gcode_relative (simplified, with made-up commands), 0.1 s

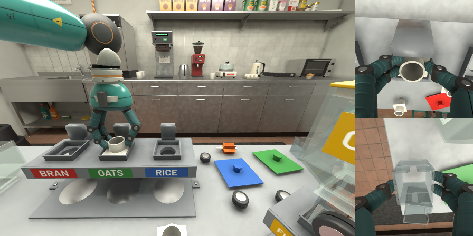R 522 -499 89, 0 0 -100, 2 100 0, 53, tips 0 -35 145, 12 35 147, -12 35 147. L 481 153 157, -5 2 -100, 0 -100 -2, 34, tips 0 25 145, 12 -23 146, -12 -28 147. Base. Head 0 23. Camera 201 0 340, 92 0 -39, 0 -100 0

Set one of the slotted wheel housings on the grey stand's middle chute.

T1 G91 G1 X-0.9 Y18.9 Z9.0 A0.0 B0.0 C0.0 S37.6
T2 G91 G1 X-0.4 Y0.1 Z5.9 A0.0 B0.0 C0.0 S40.0
T2 M100 (thumb) 0.0 1.2 0.1
T2 M100 (index) 0.0 -1.2 0.0
